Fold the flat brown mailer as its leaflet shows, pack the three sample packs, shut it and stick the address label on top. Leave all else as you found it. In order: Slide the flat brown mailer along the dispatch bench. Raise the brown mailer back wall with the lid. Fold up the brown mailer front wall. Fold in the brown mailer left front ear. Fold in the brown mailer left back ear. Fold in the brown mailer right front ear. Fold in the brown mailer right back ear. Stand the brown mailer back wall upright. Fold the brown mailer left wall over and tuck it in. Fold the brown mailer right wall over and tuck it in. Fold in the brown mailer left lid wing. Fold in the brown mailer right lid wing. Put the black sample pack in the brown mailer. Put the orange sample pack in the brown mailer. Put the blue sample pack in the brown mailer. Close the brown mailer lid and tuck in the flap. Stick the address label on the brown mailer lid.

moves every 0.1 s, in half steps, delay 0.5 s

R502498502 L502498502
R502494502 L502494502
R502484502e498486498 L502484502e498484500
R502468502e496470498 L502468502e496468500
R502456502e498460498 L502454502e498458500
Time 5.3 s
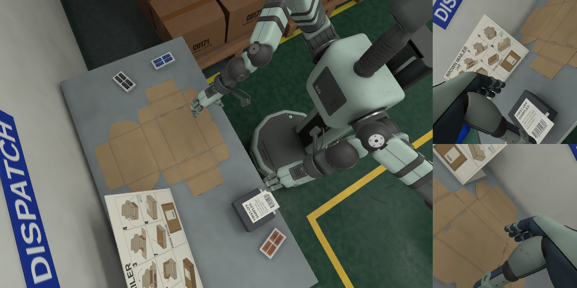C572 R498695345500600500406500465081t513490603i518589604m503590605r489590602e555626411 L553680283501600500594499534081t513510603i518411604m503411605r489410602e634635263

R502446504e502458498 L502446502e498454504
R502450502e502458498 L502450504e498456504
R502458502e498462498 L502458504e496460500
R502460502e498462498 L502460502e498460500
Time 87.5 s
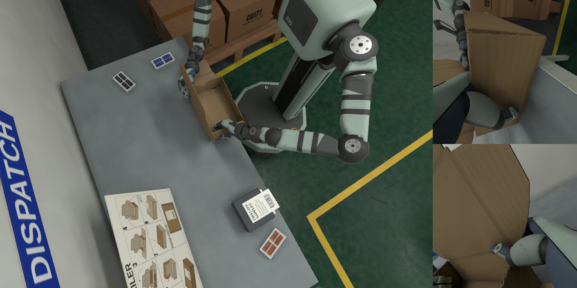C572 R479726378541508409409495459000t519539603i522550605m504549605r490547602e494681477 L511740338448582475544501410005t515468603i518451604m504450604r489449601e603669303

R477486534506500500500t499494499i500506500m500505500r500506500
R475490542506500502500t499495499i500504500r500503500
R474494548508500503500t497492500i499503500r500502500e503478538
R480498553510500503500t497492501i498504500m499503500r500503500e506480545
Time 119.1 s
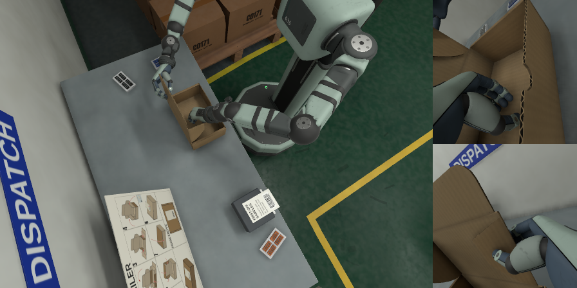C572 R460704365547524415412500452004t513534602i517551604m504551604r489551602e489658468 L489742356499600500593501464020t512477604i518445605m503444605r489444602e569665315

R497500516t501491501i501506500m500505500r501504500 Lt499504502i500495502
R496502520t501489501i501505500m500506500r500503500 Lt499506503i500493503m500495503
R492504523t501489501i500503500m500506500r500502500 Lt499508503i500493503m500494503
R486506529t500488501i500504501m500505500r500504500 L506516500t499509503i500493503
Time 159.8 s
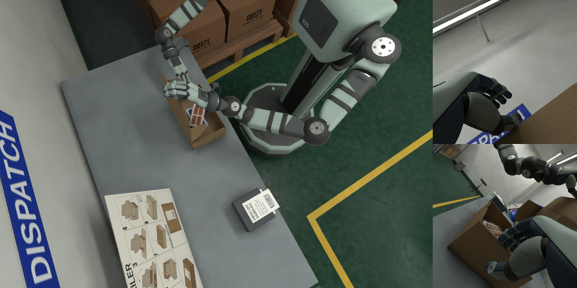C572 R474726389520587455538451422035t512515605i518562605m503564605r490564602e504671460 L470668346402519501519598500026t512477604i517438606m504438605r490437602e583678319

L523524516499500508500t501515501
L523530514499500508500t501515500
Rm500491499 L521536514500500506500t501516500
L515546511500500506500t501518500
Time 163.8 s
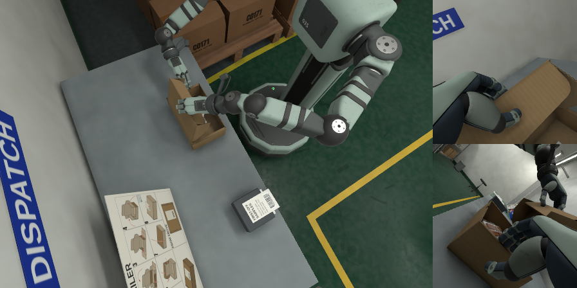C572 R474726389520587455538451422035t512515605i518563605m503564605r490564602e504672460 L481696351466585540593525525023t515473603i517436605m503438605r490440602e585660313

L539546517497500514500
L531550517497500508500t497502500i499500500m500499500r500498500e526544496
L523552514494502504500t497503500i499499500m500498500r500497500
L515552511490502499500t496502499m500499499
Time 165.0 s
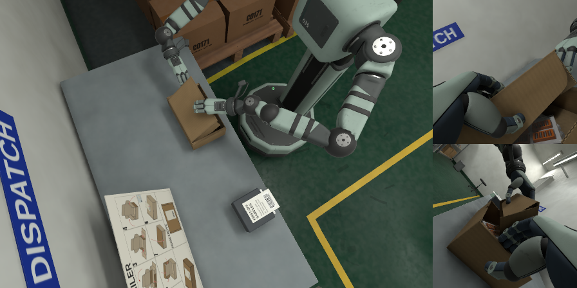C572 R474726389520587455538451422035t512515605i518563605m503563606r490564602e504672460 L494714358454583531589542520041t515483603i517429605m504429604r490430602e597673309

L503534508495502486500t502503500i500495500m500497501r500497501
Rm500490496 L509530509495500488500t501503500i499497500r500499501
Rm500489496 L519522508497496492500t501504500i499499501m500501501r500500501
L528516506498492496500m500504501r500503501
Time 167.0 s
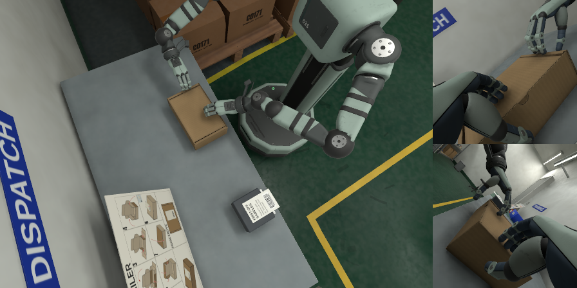C572 R474726389520587455538451422034t512515605i518563605m503561603r490564602e504672460 L505727361461590519591535524068t513503604i517420605m503425605r490425603e598677309

R506484504m500492500 L498466500r500497500
R504470506m501493499 L502452500r500497500e498482496
R504462506502502500500m500503500 L504444502
R506476504500502500500m500507500 L506448502
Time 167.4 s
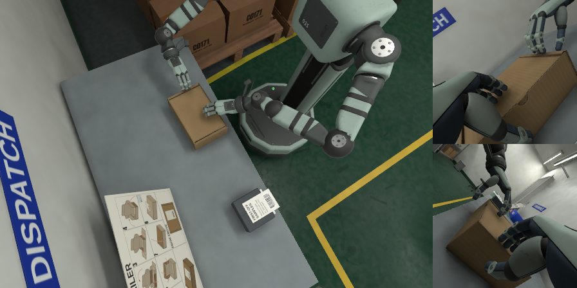C572 R474726389520587455538451422034t512515605i518563605m504562605r490564602e504671460 L505727361461590519591534524071t513503604i518419605m503418605r489424603e598677309

Rm500508500 L504458500
L502480500
L500496500
hold
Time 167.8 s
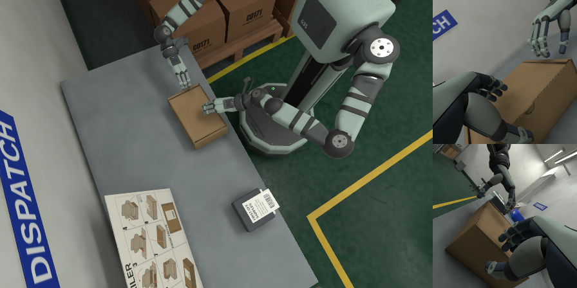C572 R473723390520588457538453420031t512515605i518563605m504555605r490564602e503666461 L504721361461590519591534524071t513503604i518419605m503419605r489420603e598674309

hold
hold
R506498500
R506498498 L504498502
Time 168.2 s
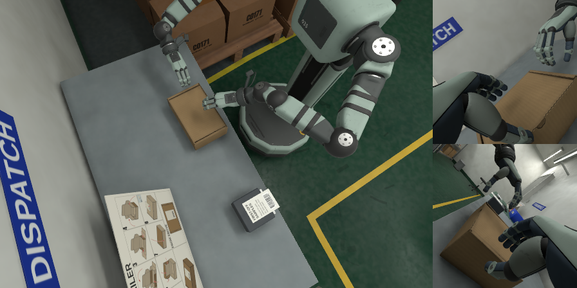C572 R474720390520588457537453420035t512516605i518563605m504563605r490564602e502663462 L504713361461590519591534524071t513503604i518419605m503419605r489419603e597669308

R506498498 L504498504
hold
hold
hold
hold
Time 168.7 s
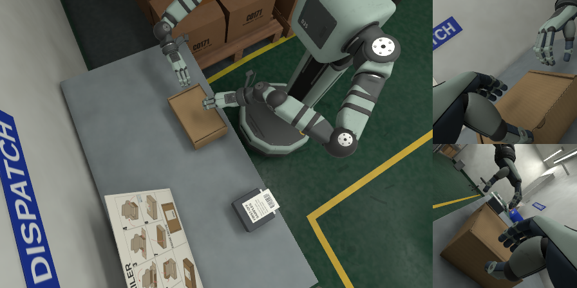C572 R474720390520588457537453420035t512516605i518563605m504563605r490564602e502663462 L504713361461590519591534524071t513503604i518419605m503419605r489419603e597669308

Lt500501500i500498500r500504500
Lt500504500i501495500m501497500r500520495
Lt500506499i501493499m502494500r502544477
Lt500506499i502494499m502493500r502541461
Lm501495500r503524460
hold
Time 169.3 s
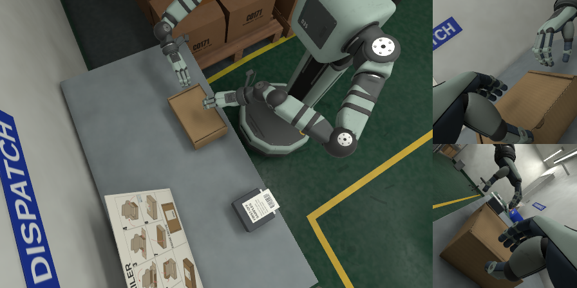C572 R474720390520588457537453420035t512516605i518563605m504563605r490564602e502662462 L505713362461590519591534524071t513503604i518419605m503419605r489419603e597669308

Lt500501500
Lr500500497
R508494505502502500500 L507498487500500502500t500498501i500502501m500502500
R510488521504510500500 L518498457498500506500
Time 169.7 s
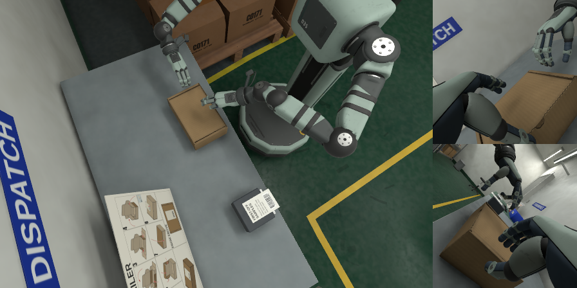C572 R474720390520588457537453420035t512516605i518563605m504563605r490564602e502662462 L505713362461590519591534524081t513509603i520411604m505412606r491464572e597669308

R511478539504522500500 L528498430495502512500e574508474
R513468557508532501500 L533496416495502514500i500503501
R517464568510536501500 L533496412495502514500t500488503i499507502m500506500r500500498
R518464572510538499500 L533498414495502514500t500497500i500502500m500501499r500500499
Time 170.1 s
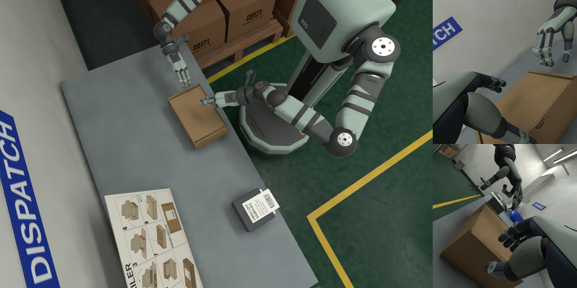C572 R474720390520588457537453420035t512516605i518563605m504563605r490564602e502662462 L505713362461590519591534524081t513511603i520411604m505411606r492466556e597669308

R517468568510536499500 L531500414495502514500t500496500i500502500m500504500
R512474555508528499500 L529498414495502514500i500501499m500505500r500500501
R509482537506518500500 L531498414495502514500t500496500i500503500
R505492516 L531498412495502514500i500503500m500505500e552502502
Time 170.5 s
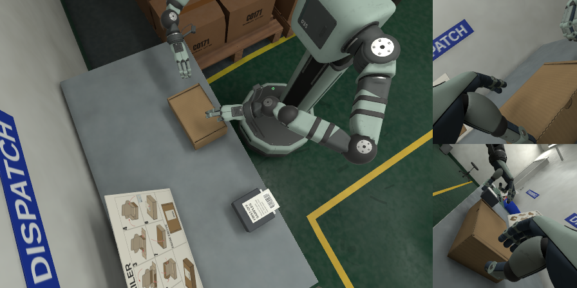C572 R476715399512590459522457413035t512516605i518563605m504563605r490564602e503644466 L510712346454587517588542522081t513508604i520414605m505413606r492466556e611669303

R504498504 L531498414495502514500t499498499i500504500m500505500
R502500500500500498500 L531500414495502514500t499498500m500505500
L531498414495502514500t500497500i500505500m500505500
L531498414495502514500t500497500m500505500
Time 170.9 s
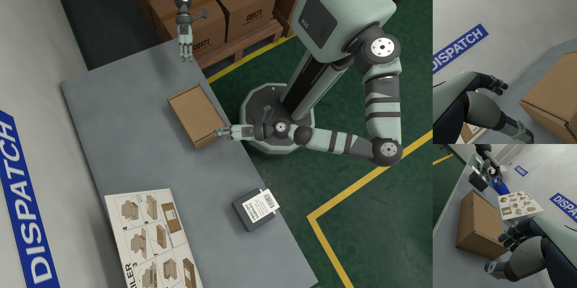C572 R478709412503593462500462407035t512515605i518563605m504563605r490564602e509625475 L516712327446583514584551519070t513502606i520418606m505419605r492466555e627668301

L531498416495502514500t500495500i500505500m500505500
L531498416495500514500t500492500m500505500
L531498414495500514500t500490500i500505500m500505500
L531498416495502514500m500505500
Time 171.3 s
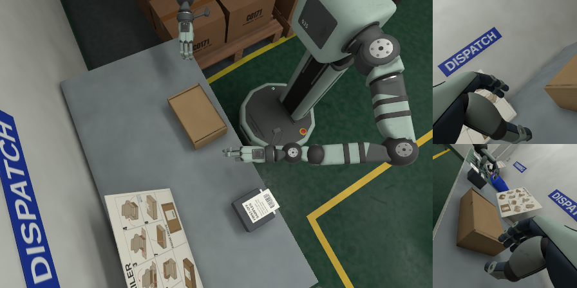C572 R478709413502593463498463407035t512515605i518563605m504563605r490564602e510622476 L522712308438577512578560515062t512499605i520423606m505425605r492466556e637667301

L529498418495502514500t500498500i500505500m500505500
L527498418495502514500t500497500i500504500m500504500
L523500434497500510500t500496500i500505500
L513498467498500506500t500499500i500503500
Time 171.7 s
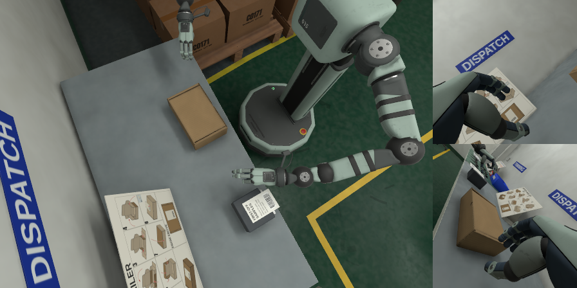C572 R478709413503593463498463407035t512515605i518563605m504563605r490564602e510622476 L529711289430571510572569512050t513492605i520428606m505431605r492466556e642666302

L504498494t501489498i500506499m500506498r500500498
Lt500499500i500502500m501500500r500499500
Li500501500m500499500r500500501
Lr500500501
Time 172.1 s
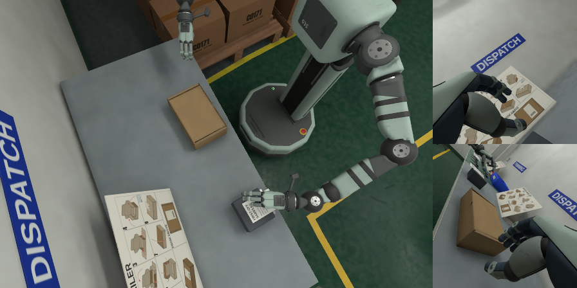C572 R478709413503593463498463407035t512515605i518563605m504563605r490564602e510622476 L535711271424564509565576508039t513486605i520433606m505437605r492466556e639669302

Lt500502500
R498500502
L500496502
hold
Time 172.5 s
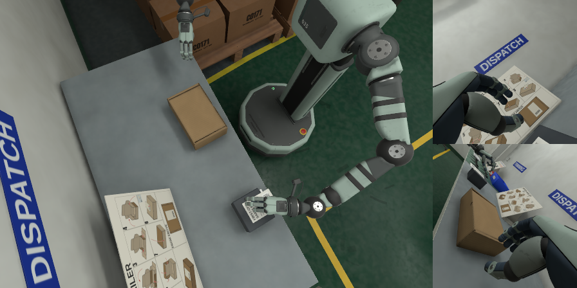C572 R478709413503593463498463407035t512515605i518563605m504563605r490564602e510622476 L535711268423563508564577508029t513481604i520438605m505439605r492466555e637671302

hold
hold
B499498503
B496491515
B492480533
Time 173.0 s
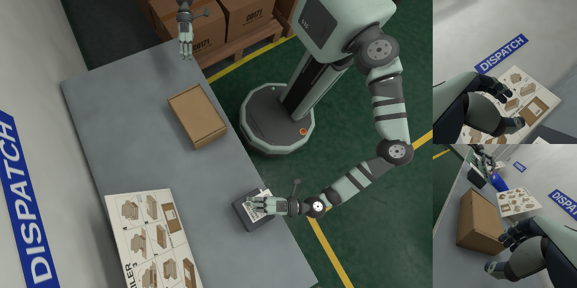C572 R478709413503593463498463407035t512515605i518563605m504563605r490564602e510623476 L535711268423563508564577508033t513484605i520438606m505438605r492466556e637671302

R501498508 B489471549
B487466557
B487467555
B489473545
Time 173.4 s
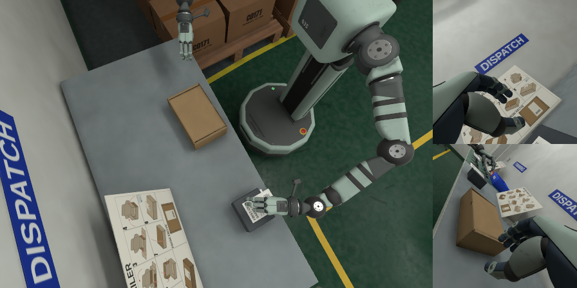C572 R478709412503593463499463407035t512515605i518563605m504563605r490564602e510623476 L536711268423563508564577508033t513484605i520438606m505438605r492466556e638671302

B493484528
hold
hold
hold
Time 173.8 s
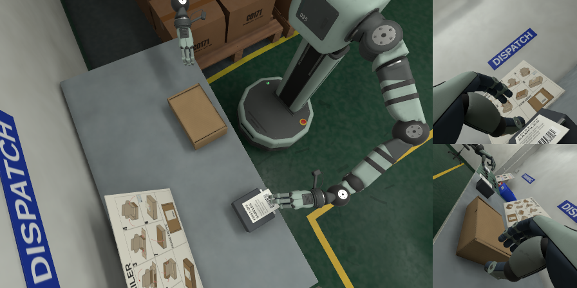C572 R480709406508593464513463408035t512515605i518563605m504563605r490564602e503623473 L559710272423563496562577517033t513484605i520438606m505438605r492466556e653670318

hold
hold
hold
hold
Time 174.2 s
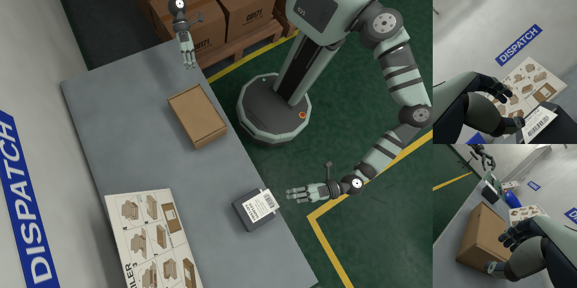C572 R481709403511593465519463409035t512515605i518563605m504563605r490564602e498623471 L569711275423563491560577522033t513484605i520438606m505438605r492466556e661671330

hold
hold
hold
L504496502
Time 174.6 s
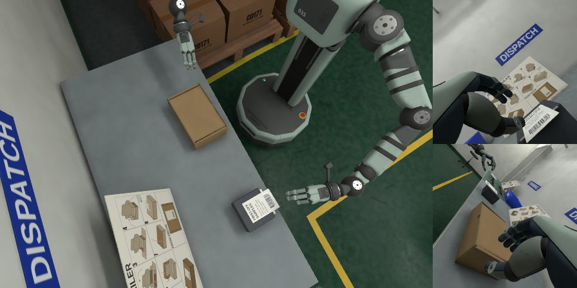C572 R481709403511593465519463409035t512515605i518563605m504563605r490564602e498623471 L569711274423563491560577522033t513484605i520438606m505438605r492466556e661671330

L506496500
L506496500
hold
hold
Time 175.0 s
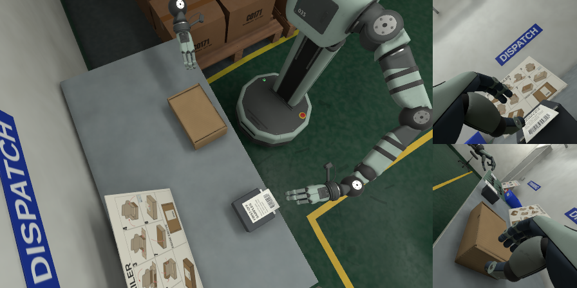C572 R481709403511593465519463409035t512515605i518563605m504563605r490564602e498623471 L569711274423563491560577522033t513484605i520438606m505438605r492466556e661671330

hold
L490520503
L478542502
L470556502
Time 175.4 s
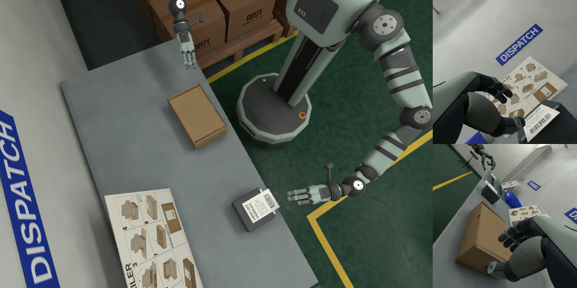C572 R481709403511593465519463409035t512515605i518563605m504563605r490564602e498623471 L570711274423563491560577522033t513484605i520438606m505438605r492466556e661671330

L466558499t500497500i500502500m500501500
L468546499t500498500i500501500m501500500
L472530498t500494499i500503500m500502500r500500499
L478516498t500498500i500502500m500501500r500500499
L482508499t500496500i500505500m500504500r500500501
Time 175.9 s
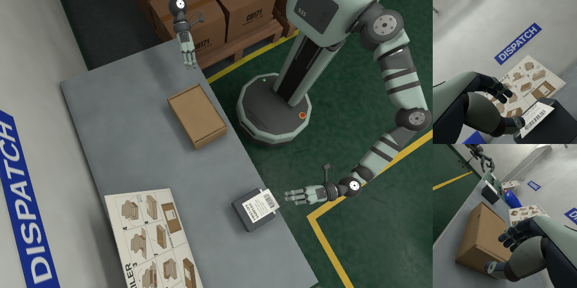C572 R481709403511593465519463409035t512515605i518563605m504563605r490564602e498623471 L568715274423563491560577522033t513484605i520438606m505438605r492466556e658674330

L486498499t500496500i500506500m500505500r500500501
L488494499t500496500i500506500
L492496501t500496500i500506500m500505500
Lt500496500i500506500m500505500
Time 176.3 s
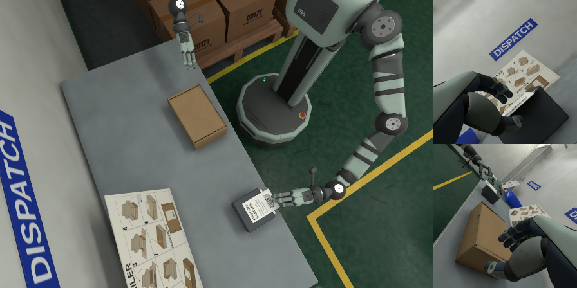C572 R481709403511593465519463409035t512515605i518563605m504563605r490564602e498623471 L561725273423563491560577521030t513481605i520439605m506438605r492466555e647682330

Lt500496500i500506500m500505500
Lt500496500i500506500m500505500
L500498502t499496500i500506500m500505500
Lt499496500i500506499m500505500
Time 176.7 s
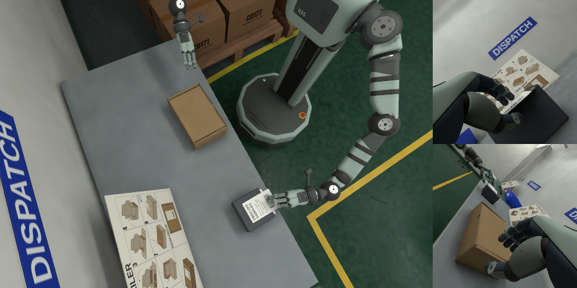C572 R481709403511593465519463409035t512515605i518563605m504563605r490564602e498623471 L557726272423563491560577521019t513477604i520446606m505443605r492466556e643684330

Lt499495500i500502499m500503500
Lt500496499i499504499m500501499
Lt501491497i499505498m500503498r500500498
Lm500504498
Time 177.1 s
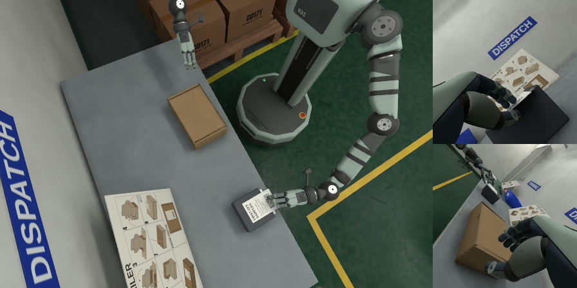C572 R481709403511593465519463409035t512515605i518563605m504563605r490564602e498623471 L557726272423563491560577521009t513472605i520452606m505449605r492466556e643684330

Lt501492497i498506498r500500497
Lm499504498
Lt500493498i498507498m499505498r500500498
Lt501492498i498508497r500500498
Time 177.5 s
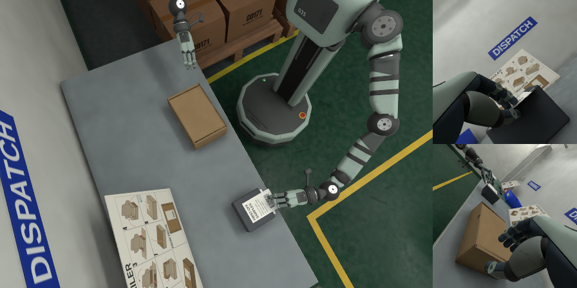C572 R481709403511593465519463409035t512515605i518563605m504563605r490564602e498623471 L557726272423563490560577521005t513471605i521455606m505451606r492466556e643684330

L502502502t501492497r500500498
L508500505t501491497m500504498r500500498
L518496505
L529488508t501493498r500500498
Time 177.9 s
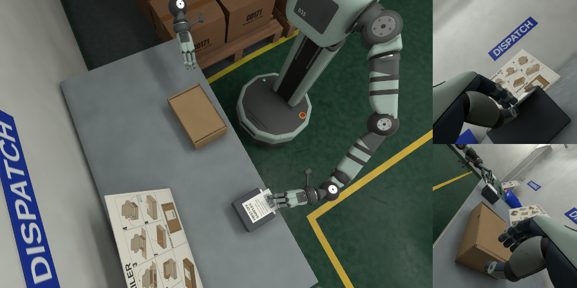C572 R481709403511593465519463409035t512515605i518563605m504563605r490564602e498623471 L557726272423563490560577521002t513468604i520455606m506452605r492466553e643684330

L541476509500500500500
L547460510498500506500i498509496m500505498r500499498
L539450509495500512500
L527442508495500512500t501496499i499504499m500502500
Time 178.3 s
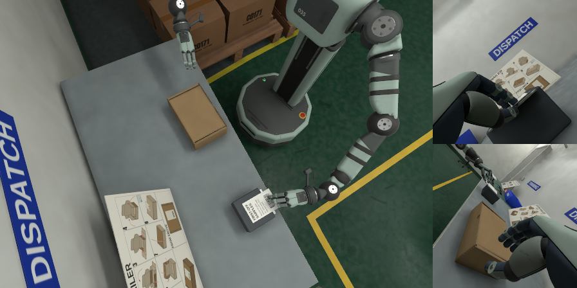C572 R481709403511593465519463409035t512515605i518563605m504563605r490564602e498623471 L557725272423563490560577521000t513467603i520456606m505453605r492466551e643684330

L519430508497500512500r500499499
L514422505497502512500
L508420505495502510500
L504426504495500510500e524478504
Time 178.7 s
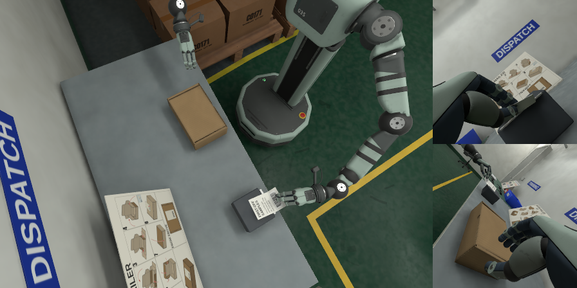C572 R481709403511593465519463409035t512515605i518563605m504563605r490564602e498622471 L564721273422561490559578521000t513466603i520458605m505455604r492466549e652679329

L504438504497500508500
L504466504
L502486502
hold
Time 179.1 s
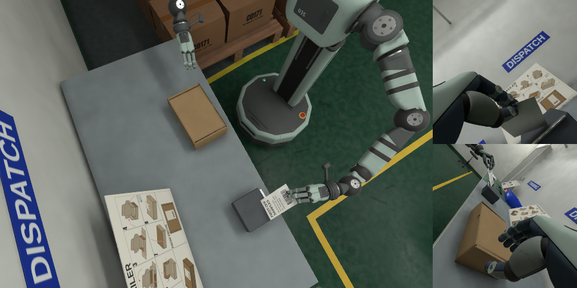C572 R481709403511593465519463409035t512515605i518563605m504563605r490564602e498623471 L568706274417554488551584519000t513467604i520459605m506455605r492464547e660673330

hold
L480498524502498500500
L458496549506496500500
L445494564508496503500
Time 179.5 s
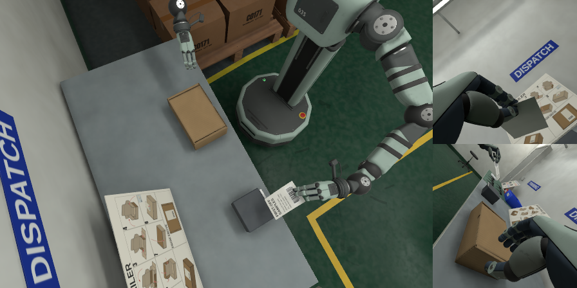C572 R481709403511593465519463409035t512515605i518563605m504563605r490564602e498623471 L569694274414549487547586517000t513467604i520459605m506455605r492464547e664668331

L438494569508496503500
L436496573508496501500
L436496573508496501500
L434496573508496501500e473514492
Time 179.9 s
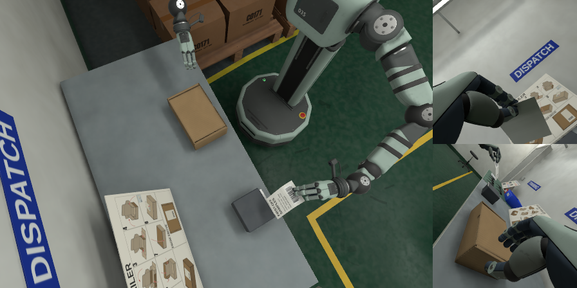C572 R481709403511593465519463409035t512515605i518563605m504563605r490564602e498623471 L567694276414550487547586518000t513467604i520459605m506455605r492464547e664668331

L434496573506498500500e467518491
L436498573506498500500e459520491
L436498573506496500500e454524492
L438498573506496500500
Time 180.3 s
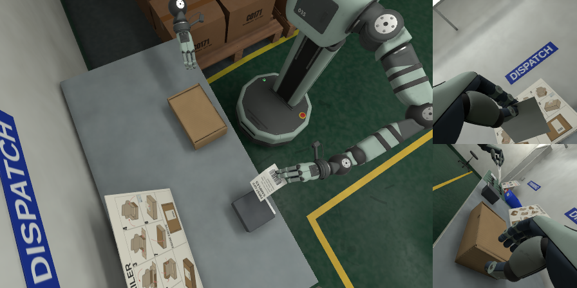C572 R481709403511593465519463409035t512515605i518563605m504563605r490564602e498623471 L554693290414549488545586525000t513467604i520459605m506455605r492464547e664667330

L438498573508496501500
L438500573508498501500t502495498i499502499m499502499
L438502573506498500500
L438502573506496502500
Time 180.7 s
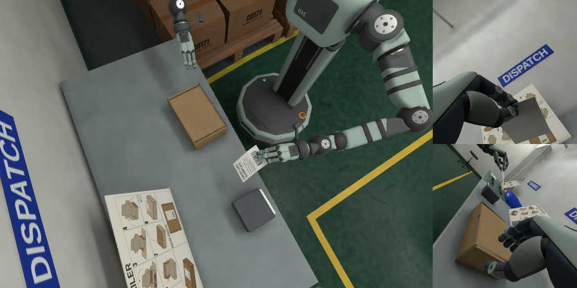C572 R481709403511593465519463409035t512515605i518563605m504563605r490564602e498623471 L540693306414550488544584530000t513467604i520459605m506455605r492464547e657670328

L438502573506496502500t502494499i499504499e421540514
L438506573508496501500e420540520
L438506573508496501500e418538525
L440508573506496500500t502494498i499506498m500503499e415536533
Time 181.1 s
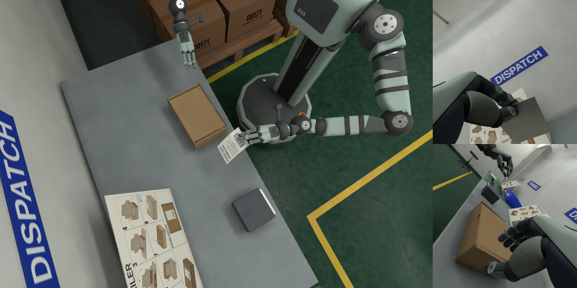C572 R481709403511593465519463409035t512515605i518563605m504563605r490564602e498623471 L526693321414550489544582536000t513467604i520459605m505455605r492464547e645676327

L440510571506496500500e417534539
L440512571506496500500e416532547
L440514569506496500500e419530554
L447514564506496502500
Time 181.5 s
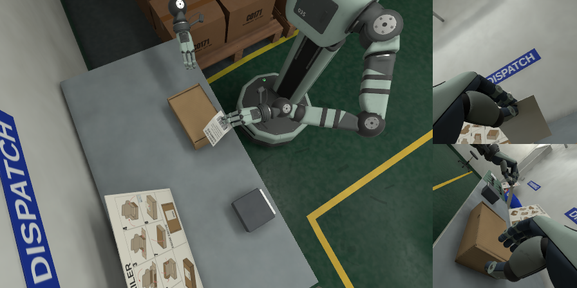C572 R481709403511593465519463409035t512515605i518563605m504563605r490564602e498623471 L512694337414550489542581542000t513466604i520458606m505455604r492464547e628683330

L458512553506498502500
L477506530
L495500510
Lt502492498i499503499
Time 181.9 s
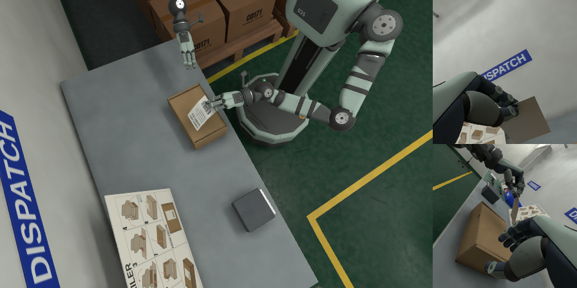C572 R481709403511593465519463409035t512515605i518563605m504563605r490564602e498623471 L498697353414551489541579546000t513467604i520459605m505455605r492464547e610691338

L504498498
hold
hold
L504498498
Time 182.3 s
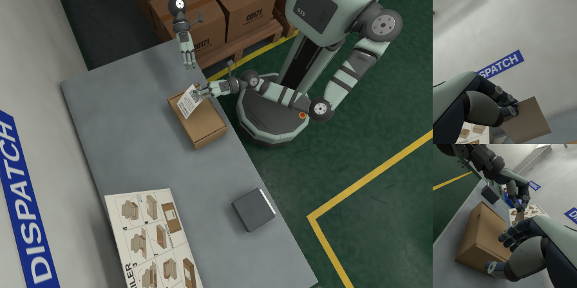C572 R480709403511593465519463409035t512515605i518563605m504563605r490564602e498623471 L488699364414550489539577550000t513467604i520459605m505456605r492464547e598695347

hold
hold
L504498498
hold
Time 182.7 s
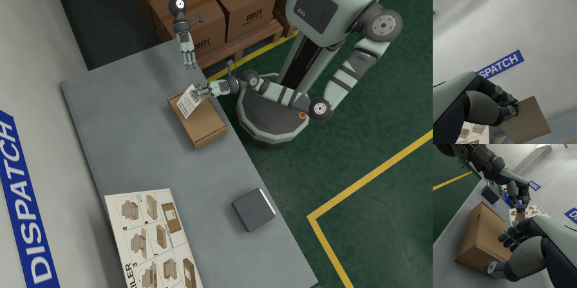C572 R481709403511593465519463409035t512515605i518563605m504563605r490564602e498623471 L488699364414550489539577550000t513466604i520459605m505455605r492464547e598695347

hold
L506514502494502504500
L508532505490506505500
L512540505492506503500
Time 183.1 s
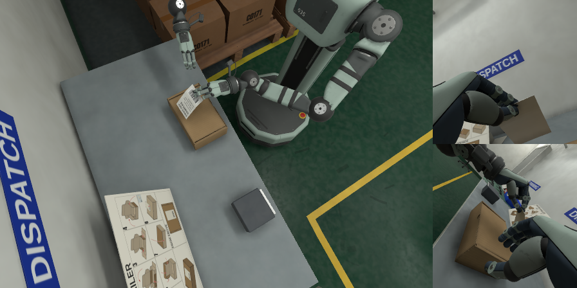C572 R481709403511593465519463409035t512515605i518563605m504563605r490564602e498623471 L488699363414550489539577550000t513466604i520459605m505455605r492464547e598694347

L515540507496504500500e511518507
L519542510500502494500e515520507
L523542512507500489500
L521540512509500487500
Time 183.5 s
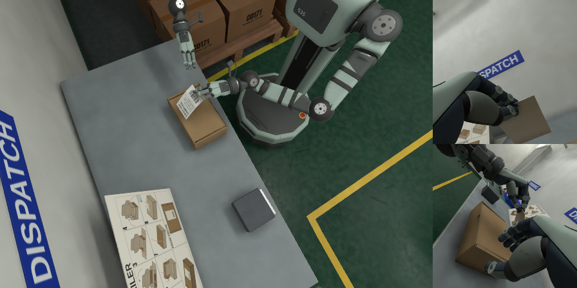C572 R481709403511593465519463409035t512515605i518563605m504563605r490564602e498623471 L488700363414549489539579548000t513466604i520458605m505455605r492464547e599695347

L515540509509500487500
L512538505507500487500
L508532503507500489500
L504522500507500489500
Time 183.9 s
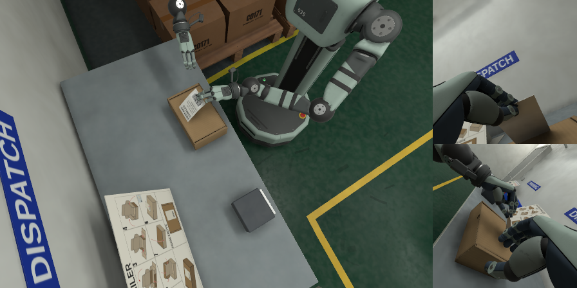C572 R481709403511593465519463409035t512515605i518563605m504563605r490564602e498623471 L491710365414550490541580544000t513466604i520458605m505455605r492464547e601698348

L502512498507500487500t501495498
L498500496509500485500t500498500i500501500m500501500
L495496494514500481500t500501500i500499500m500499500e505490488
L493496491518502473500
